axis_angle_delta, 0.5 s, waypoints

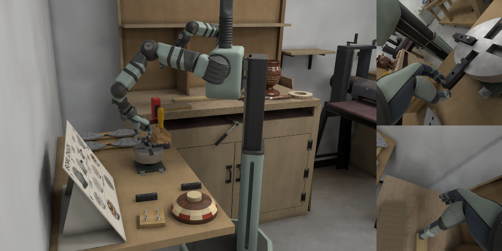R 416 -344 326, 0 -1 -100, 99 -17 1, 81, tips 13 -10 103, 18 89 104, 3 90 105, -11 90 102. L 391 237 94, 0 0 -100, 87 48 0, 28, tips 12 -19 104, 20 -59 105, 5 -60 105, -8 -34 55. Base. Camera -97 1672 654, 18 -93 -32, -98 -19 1

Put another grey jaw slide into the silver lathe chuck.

right position: 0.0 0.0 0.0
left position: -1.9 -0.6 0.0; rotation: 0.12 0.12 0.99 0.5; gripper: 2.9; thumb: 0.0 0.0 0.0; index: 0.0 0.0 0.0; middle: 0.0 0.0 0.0; ring: 0.0 0.0 0.0
base: 0.0 0.0 0.0
